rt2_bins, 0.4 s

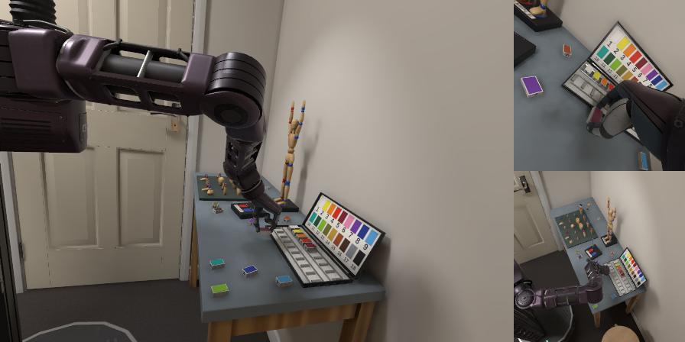R 542 -168 41, 0 0 -100, 95 -32 0, 15, tips 12 20 104, 13 57 106, 6 37 55, -8 34 49, -18 33 45. Base. Camera 176 -667 345, 52 83 -22, 86 -50 12

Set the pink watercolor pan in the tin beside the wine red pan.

0 173 73 128 128 129 135 254 128 128 128 128 128 128 128 129 128 127 129 127 128 129 127 128 128 128
